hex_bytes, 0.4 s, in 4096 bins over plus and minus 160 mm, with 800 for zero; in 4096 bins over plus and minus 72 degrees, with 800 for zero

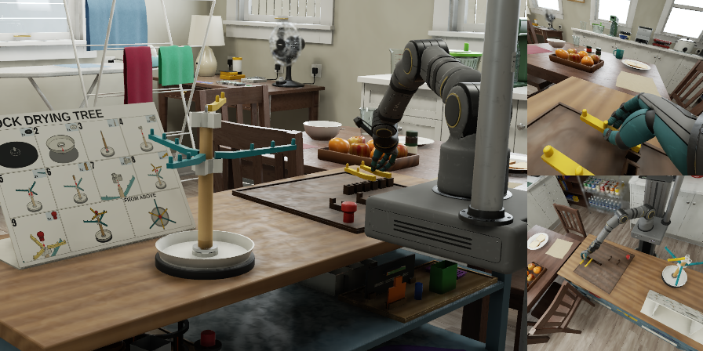R 319 444 2168, -35 84 42, 76 0 65, 8, tips 14 31 103, 17 50 104, 3 54 104. Base. Camera 495, 0 21 98, 100 -2 0

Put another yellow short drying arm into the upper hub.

7F17FF819800800800C077F87AD81580583A810800814808800800800
